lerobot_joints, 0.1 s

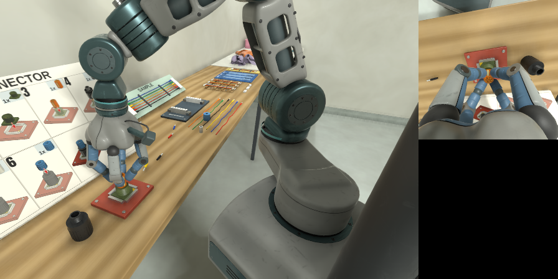R joints 33 -95 18 107 0 50 -2, 386 257 68, 4 7 -100, 44 89 8, 16, tips 0 -17 157, 19 0 157, 0 18 157, -17 0 157. Torso joints 493. Base. Camera -52 361 405, 66 -56 -51, -64 -77 1
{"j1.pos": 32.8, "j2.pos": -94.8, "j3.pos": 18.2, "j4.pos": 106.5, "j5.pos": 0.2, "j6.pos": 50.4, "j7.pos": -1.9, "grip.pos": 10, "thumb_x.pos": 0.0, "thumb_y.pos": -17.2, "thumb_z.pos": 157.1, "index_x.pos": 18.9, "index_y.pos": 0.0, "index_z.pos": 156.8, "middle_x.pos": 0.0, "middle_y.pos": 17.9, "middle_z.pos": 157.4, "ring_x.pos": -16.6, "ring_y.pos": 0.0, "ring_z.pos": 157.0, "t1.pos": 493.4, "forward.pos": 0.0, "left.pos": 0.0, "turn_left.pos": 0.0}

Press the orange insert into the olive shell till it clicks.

{"j1.pos": 30.5, "j2.pos": -92.5, "j3.pos": 20.2, "j4.pos": 103.8, "j5.pos": 0.2, "j6.pos": 54.3, "j7.pos": -1.8, "grip.pos": 1, "thumb_x.pos": 0.0, "thumb_y.pos": -7.5, "thumb_z.pos": 152.4, "index_x.pos": 5.1, "index_y.pos": 0.0, "index_z.pos": 149.8, "middle_x.pos": 0.0, "middle_y.pos": 2.0, "middle_z.pos": 149.4, "ring_x.pos": -2.9, "ring_y.pos": 0.0, "ring_z.pos": 150.2, "t1.pos": 493.4, "forward.pos": 0.0, "left.pos": 0.0, "turn_left.pos": 0.0}
